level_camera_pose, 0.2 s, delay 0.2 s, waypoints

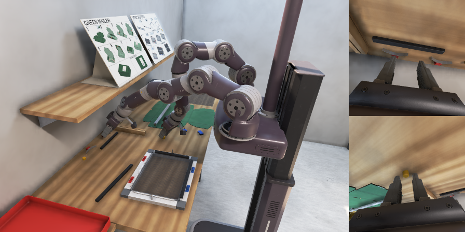R -32 655 1108, -40 86 31, -61 0 -79, 27. L -326 626 1064, -56 81 16, -27 0 -96, 50. Base. Camera 681, 2 44 90, 100 -4 0
R492664527460586531439500421027 L419656516444581516473500404050 B500500500

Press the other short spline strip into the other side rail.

R492659527460587529439499421027
